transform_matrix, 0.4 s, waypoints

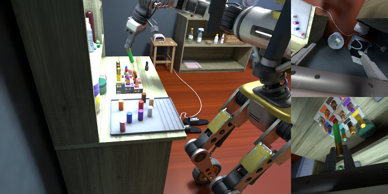R 460 -370 205, 29 -27 -92, 68 73 0, 17. L 460 241 407, 0 0 -100, 0 100 0, 110. Base. Camera 680 458 469, -30 -79 -53, -94 33 5
right matrix: -0.670 0.682 0.292 0.460 0.627 0.731 -0.270 -0.370 -0.398 0.003 -0.917 0.205; gripper: 0.017
left matrix: -1.000 0.000 0.001 0.460 0.000 1.000 0.000 0.241 -0.001 0.000 -1.000 0.407; gripper: 0.110
base: 0.000 0.000 0.000

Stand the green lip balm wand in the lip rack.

right matrix: -0.657 0.465 0.593 0.488 0.346 0.885 -0.310 -0.416 -0.669 0.001 -0.743 0.240; gripper: 0.010
